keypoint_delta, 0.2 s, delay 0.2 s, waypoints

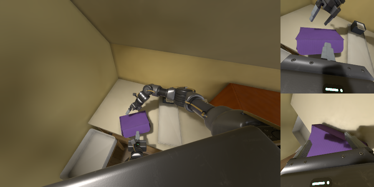R -75 747 398, -49 86 -13, 62 45 65, 110. L -19 697 195, 0 46 89, 100 0 0, 0. Base. Camera 876, 0 78 62, 100 0 0

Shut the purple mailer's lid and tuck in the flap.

R498500500502500495498500497 L499502500498500500498500500 B500500500
